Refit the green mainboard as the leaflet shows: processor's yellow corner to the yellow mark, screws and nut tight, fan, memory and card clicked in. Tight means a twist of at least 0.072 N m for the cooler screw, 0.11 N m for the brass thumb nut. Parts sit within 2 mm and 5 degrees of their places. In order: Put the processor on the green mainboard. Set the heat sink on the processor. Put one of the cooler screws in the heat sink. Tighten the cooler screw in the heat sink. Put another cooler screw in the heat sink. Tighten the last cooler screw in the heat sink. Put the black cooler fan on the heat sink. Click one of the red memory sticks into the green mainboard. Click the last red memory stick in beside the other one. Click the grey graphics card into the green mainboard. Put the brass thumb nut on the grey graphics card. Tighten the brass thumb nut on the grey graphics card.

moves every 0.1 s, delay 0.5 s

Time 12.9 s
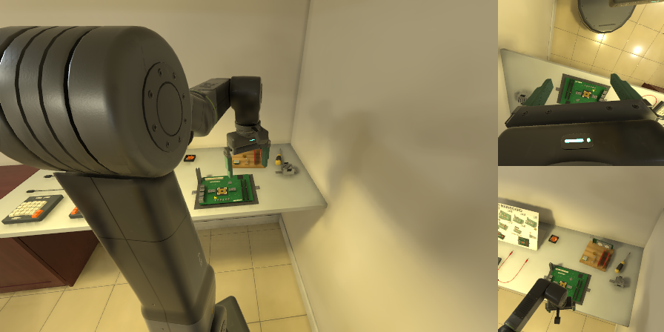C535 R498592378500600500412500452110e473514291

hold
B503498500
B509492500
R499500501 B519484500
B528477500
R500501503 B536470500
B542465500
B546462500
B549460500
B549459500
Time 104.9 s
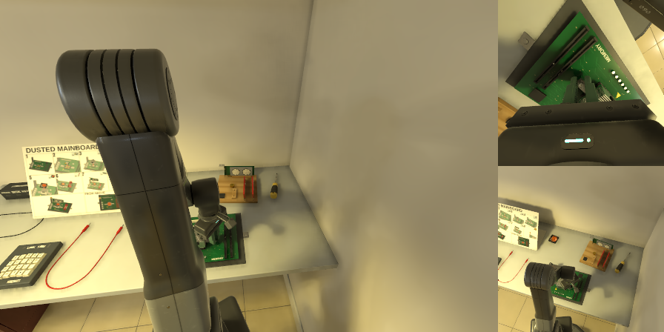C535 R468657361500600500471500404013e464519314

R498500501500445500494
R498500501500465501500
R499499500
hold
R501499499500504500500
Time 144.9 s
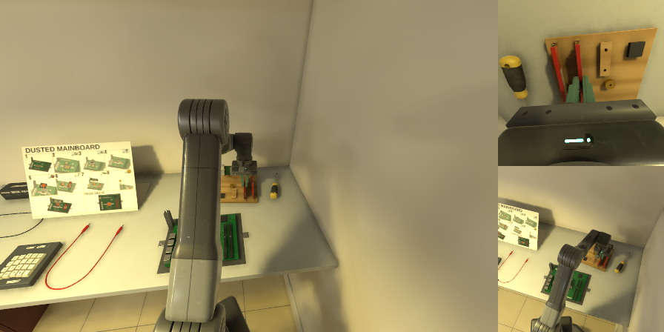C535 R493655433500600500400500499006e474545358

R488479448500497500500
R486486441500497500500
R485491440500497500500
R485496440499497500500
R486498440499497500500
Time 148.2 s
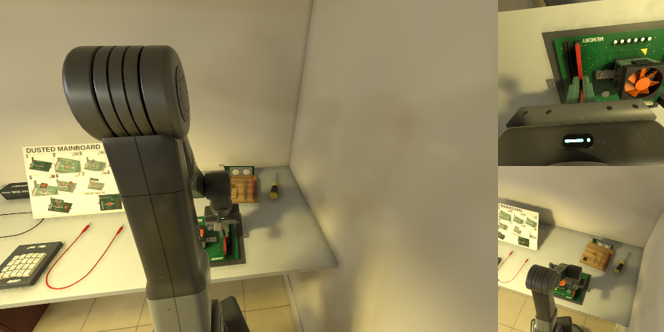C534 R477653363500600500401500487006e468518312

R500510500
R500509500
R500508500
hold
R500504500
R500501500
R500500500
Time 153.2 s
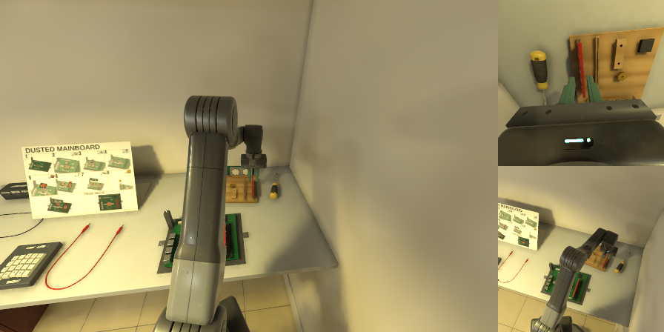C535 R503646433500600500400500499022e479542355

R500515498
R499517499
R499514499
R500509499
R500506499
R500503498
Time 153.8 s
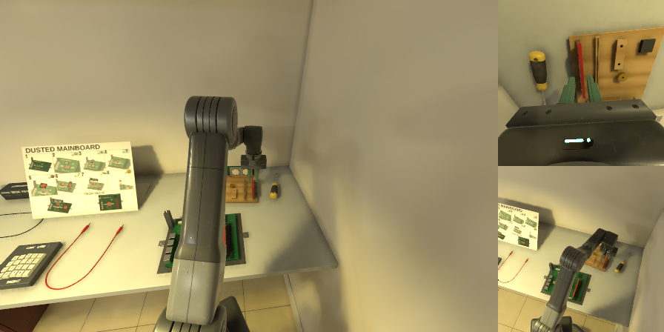C535 R503649433500600500400500499022e479543356

R499502498
hold
hold
R500499499500500500478
hold
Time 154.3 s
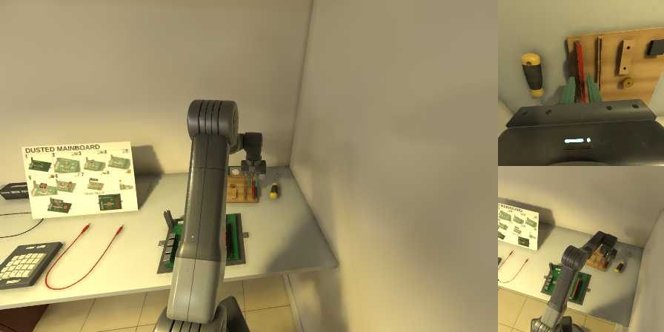C535 R503655432500600500400500499022e479545358

hold
hold
hold
hold
hold
hold
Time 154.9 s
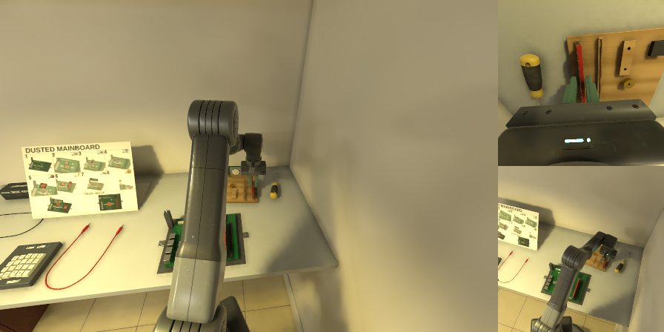C535 R503655432500600500400500499006e479545358

R499491499
R498484495
R494477479
R488475461500499500500
R483479446500498500500
R480487438500497500500
R480493435499496500500
R479497435499496500500
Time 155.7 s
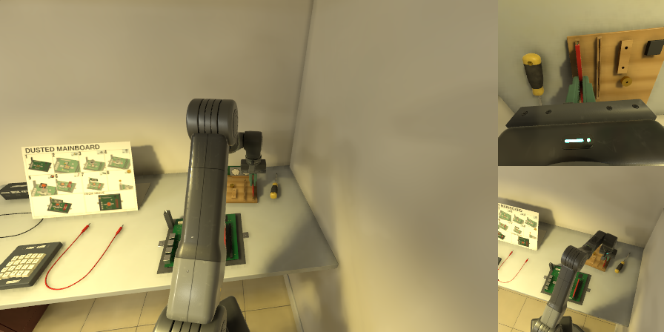C535 R502651431500600500400500499006e479541354

R479499435499497500500
R479500435500497500500
R480503436500497500500
R481507440499497500500
R487513456
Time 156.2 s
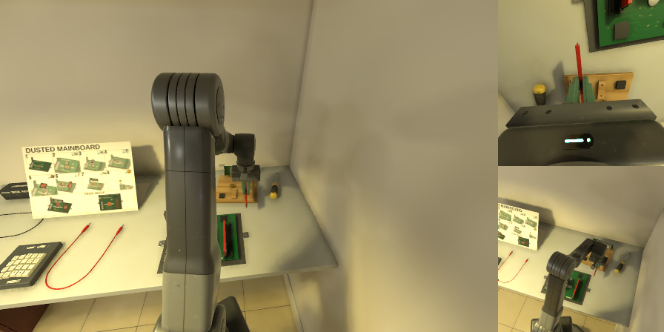C535 R493643401500600501400500494006e473524329

R492516475
R496511490
R499504497500499500500
hold
R500499500500500500500
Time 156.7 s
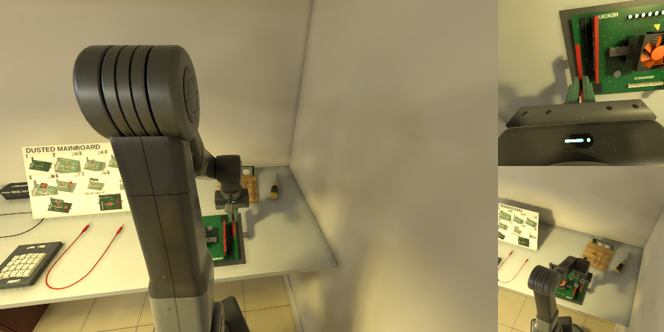C534 R483646367500600500401500488006e470517308

R500500500
R500504500
R500507499
R500507499
R500506500
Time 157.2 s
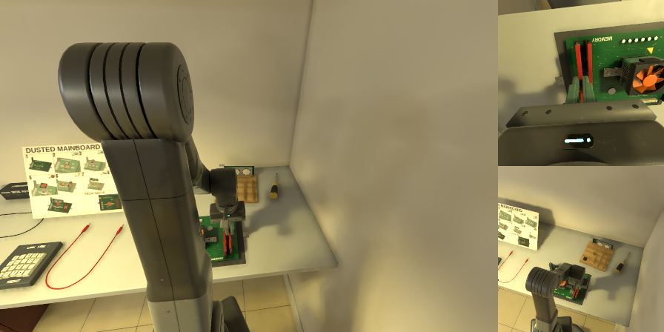C535 R482650363500600500401500487006e470517309

R500505500
R500504499
hold
hold
R500506499
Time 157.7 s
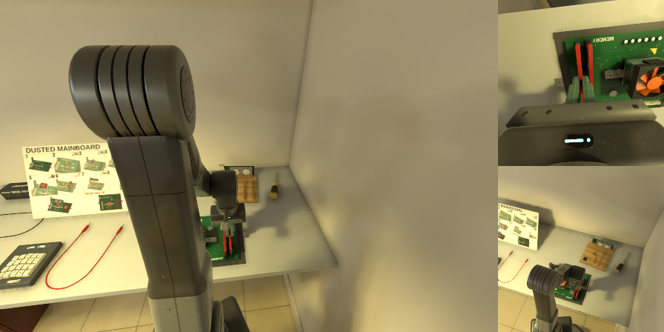C535 R482653363500600500401500488006e470518312

R500509499
R500509499
R500508499
hold
hold
R500504499
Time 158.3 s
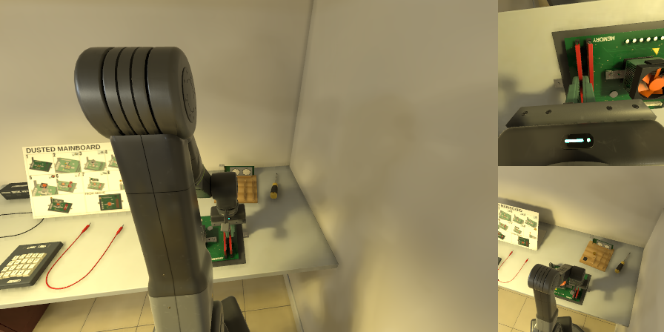C534 R482654363500600500401500488006e469518314

R500501499
R500499499
R500498499
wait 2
R500499499
R501499499500500500510
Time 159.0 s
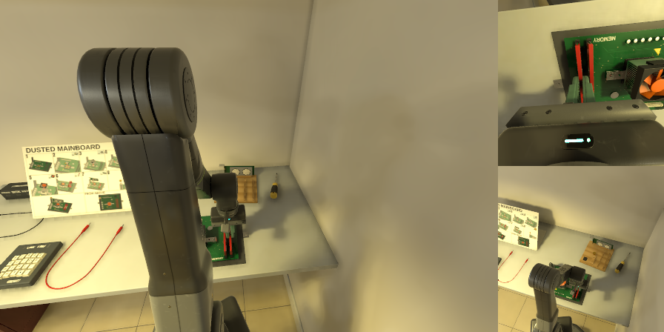C535 R482654363500600500401500488006e469518313

R501500499500500500506
hold
hold
hold
hold
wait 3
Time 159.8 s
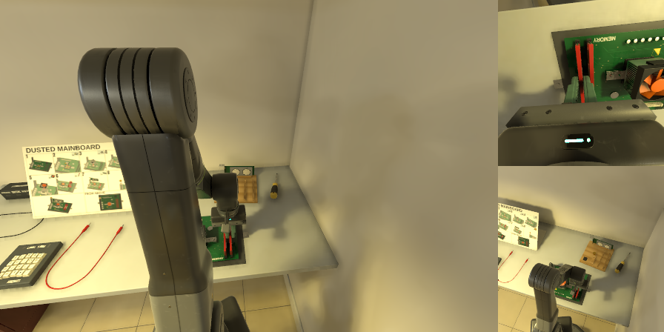C535 R482654363500600500401500488016e470518314

hold
hold
R500500500
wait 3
R500490500
R500479502500501500518
R500471514500505500500
R499468530500511500500
R499474546500519500500
R500482556500526500500
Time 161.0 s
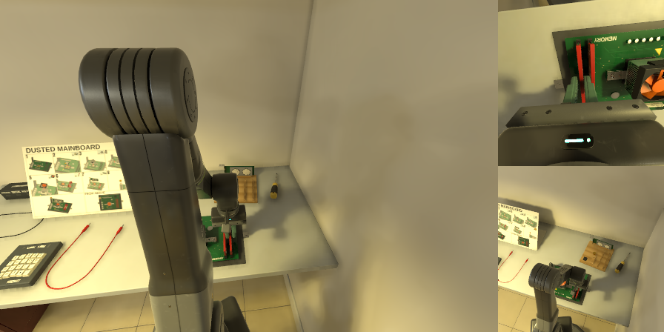C535 R482654363500600500401500488012e470518312

R500489562500531500500
R499492563500534500500
R499495562500536500500
R500497562500537500500
R500499563501538500500
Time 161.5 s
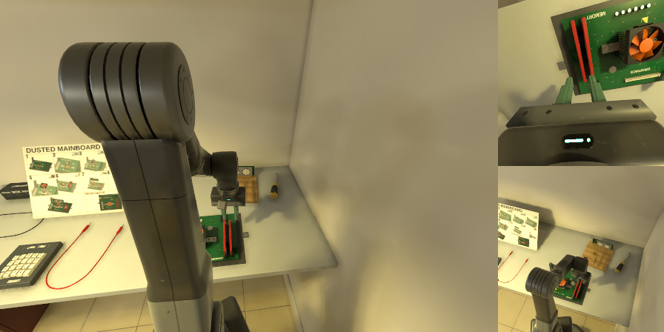C534 R482640379500600500400500510030e470518314

R499499563501538500500
R499499562501537500500
R500500562501535500500
R500500561501531500500
R500501557501527500500
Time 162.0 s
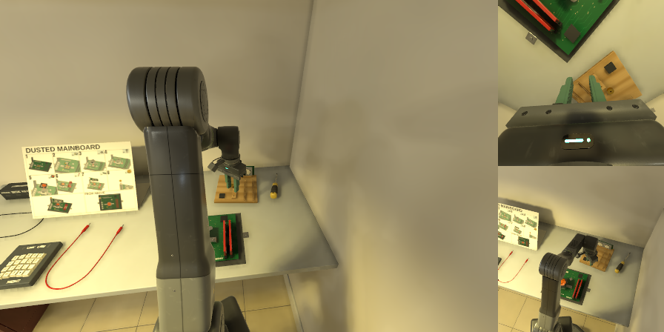C535 R482636413500600499428501569030e469530339

R499504543501519500500
R499507527501511500500
R500504512501505500500
R500501503
hold
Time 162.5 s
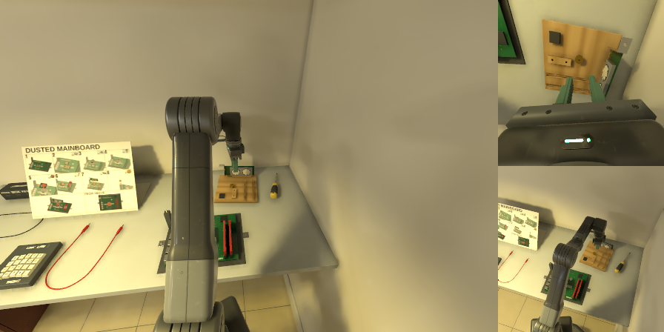C535 R481637447500600499484501599030e469550363

hold
hold
hold
R499498499
hold
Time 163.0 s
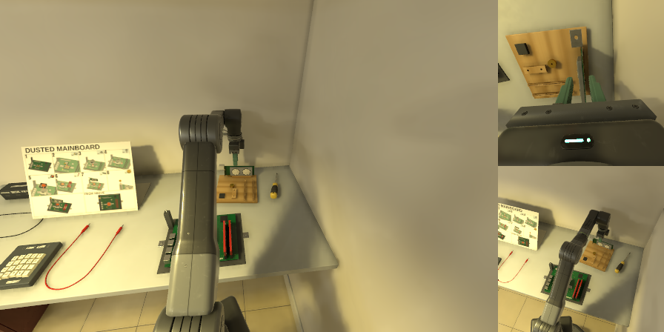C535 R481639458500600500500500600030e468557369

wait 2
R500507498
R500516498
R500518499
R500516499
R500511498
R500507498
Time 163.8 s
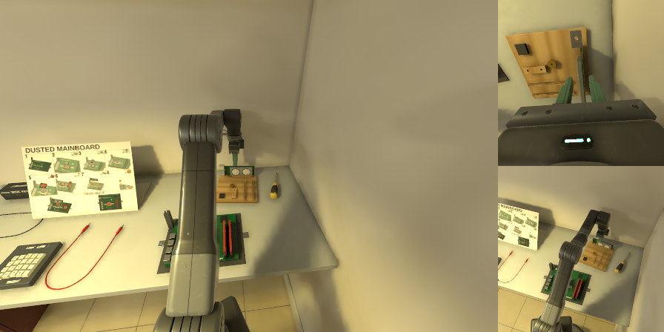C535 R481639458500600500499500600030e468557369

R500503499
R499501499
R499500499
R499499499500500500470
R500499499
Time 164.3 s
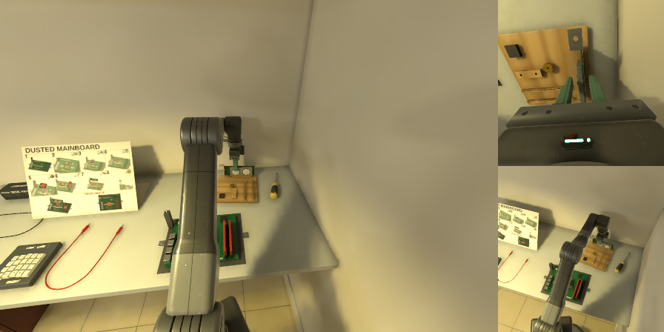C535 R481648458500600500499500600030e468560371

hold
hold
hold
hold
hold
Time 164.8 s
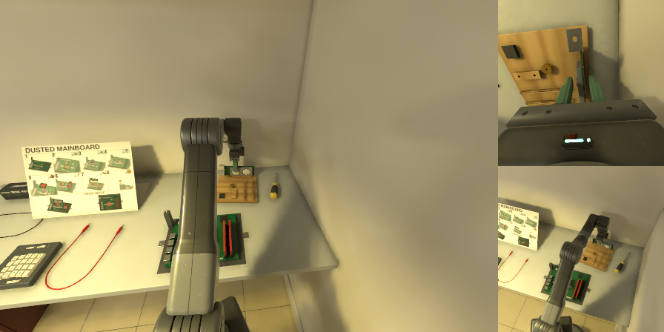C535 R481649458500600500499500600030e468560371

hold
R500492498
R499486498
R498480495
R495478489
R486480473500499499500
R477485456500498499500
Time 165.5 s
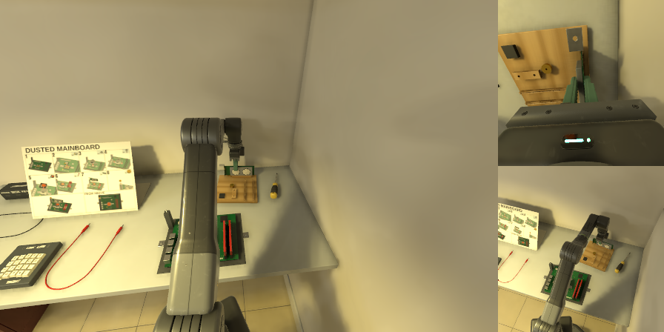C535 R481648458500600500499500600012e468560371

R472490447500498500500
R472495444500498500500
R472498444500497500500
R471498443500497500500
R471499443499497500500
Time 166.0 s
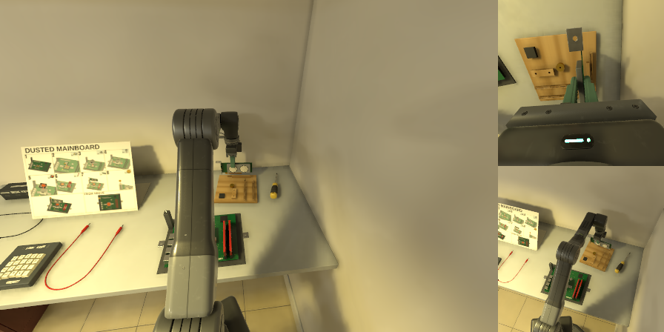C535 R475639447500600500498500600012e466547360

R471499443499497500500
R472499444500497500500
R472499444500497500500
R472500446
R474501450499498500500
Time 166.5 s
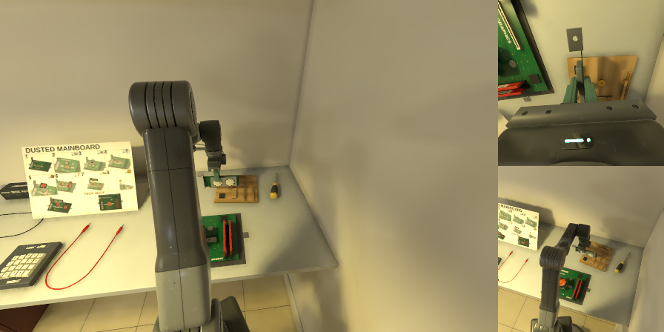C535 R460638417500600500493500600012e460530338

R482506464
R490509479
R496507491
hold
hold
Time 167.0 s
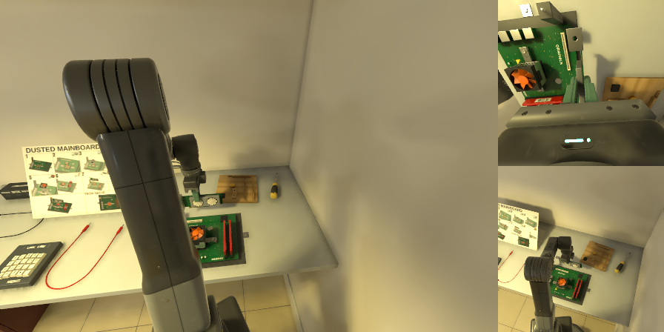C535 R445638388501600500488500599012e457521317

hold
hold
hold
R501500500
hold
hold
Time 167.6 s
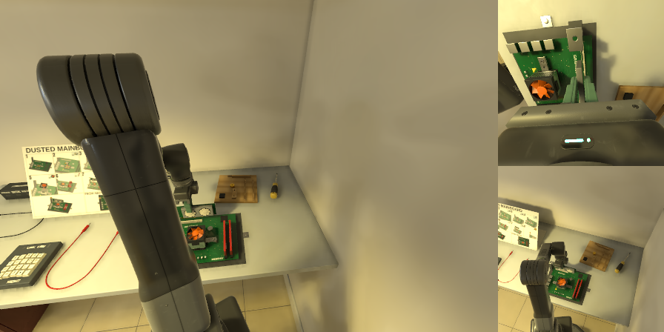C535 R443641382500600500488500599012e457520315

R500499499
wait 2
R496501499
R493502498
R493503498
R496503499
R498504499
R499504499
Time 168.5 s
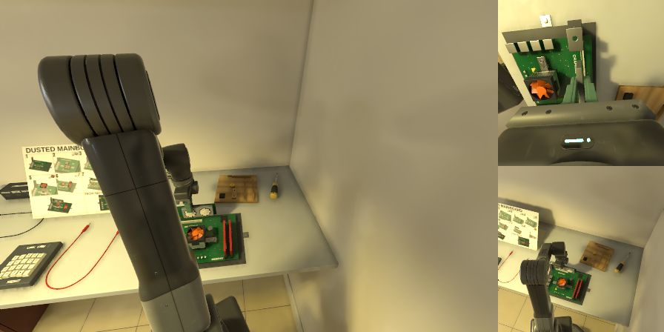C535 R442642382500600500488500599012e456520316

R500504499
R501505499
R501506499
R500505499
R500504500
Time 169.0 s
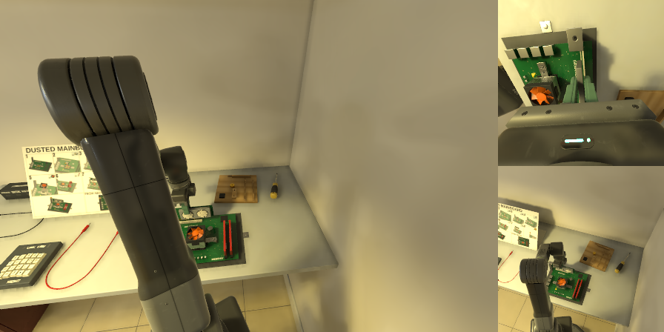C535 R440644382500600500488500599012e455521317

R501504499
hold
hold
hold
R500503499
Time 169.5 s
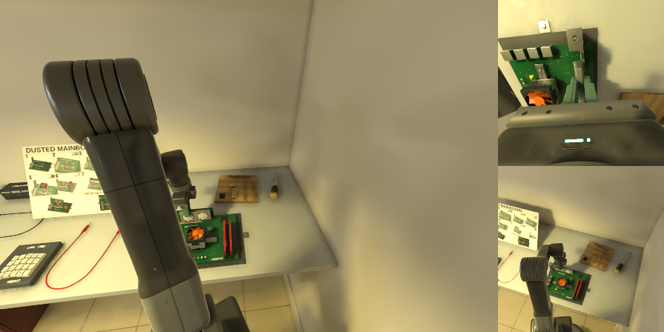C535 R440647382500600500488500599012e454522319

R500505499
R500507499500500500500
R501508499
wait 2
R501505499
R501501499
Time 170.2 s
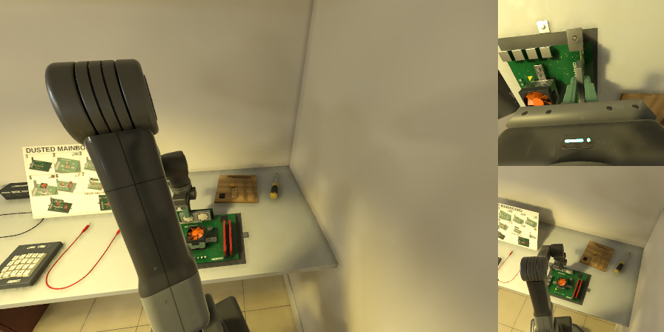C534 R440648382500600500488500599012e453522320

R501499499
R501498499
R501497499
hold
hold
R501498499
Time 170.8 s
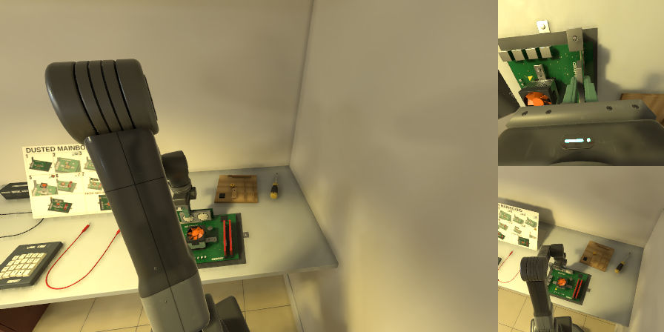C535 R440648382500600500488500599012e454522319

R501500499500500500518
hold
hold
hold
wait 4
R500490499
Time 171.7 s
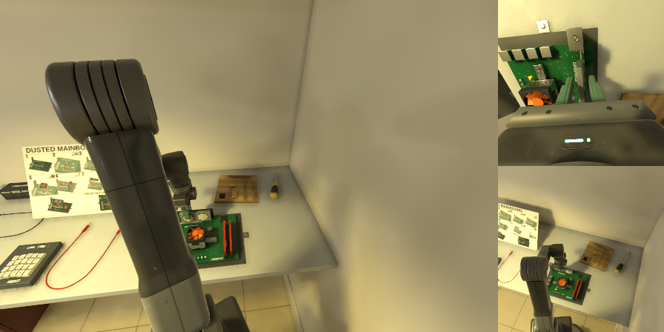C535 R440648382500600500488500599030e454522320

R501480501500499500505
R505474508500496500500
R512474518500491500500
R522482532500481500500
R530492543500471500500
R533498549500464500500
R534499550501460499500
R534499549501459499500
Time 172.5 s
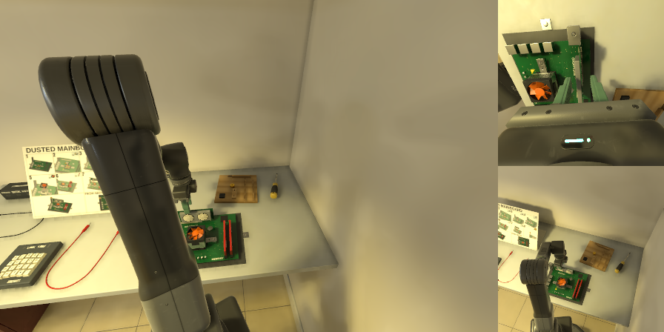C535 R442638386500600500481500598035e457520316

R533500549500459500500
R533503549500460500500
R533508547501463500500
R529517542501470500500
R524526535501477499500
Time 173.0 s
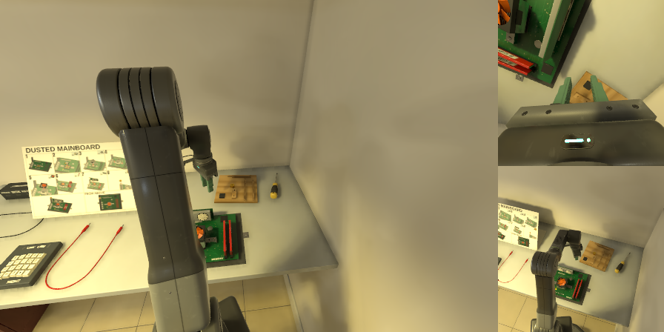C535 R460636412500600500424500565035e461527334

R515528522501487499500
R506524508501495500500
R501513501
hold
hold
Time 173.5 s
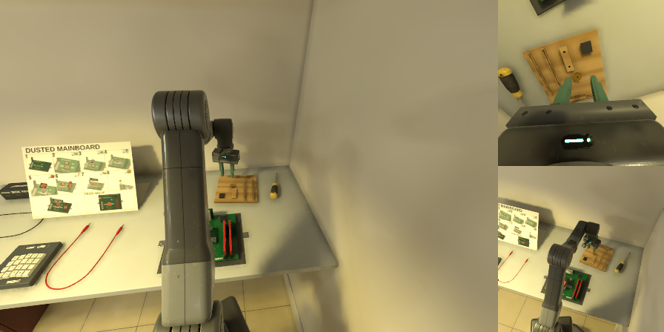C535 R476643436500600499400500509035e466542355

hold
hold
hold
R499499498
hold
hold
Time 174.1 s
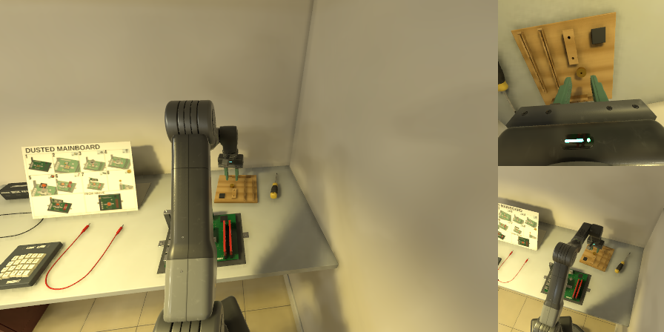C535 R477650439500600500400500505035e467546359

R499499499
hold
R499500498
R500507498
R500514498
R500517499
R500515499
R500512498
R500509498
R499506499
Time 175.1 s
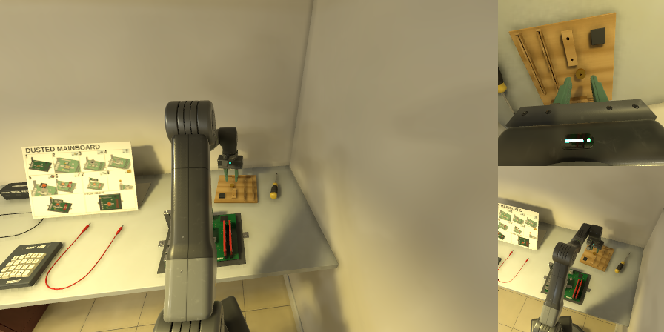C535 R477654438500600500400500505035e466547360

R499504499
R499503499
hold
R500500499
R500499499500499500482
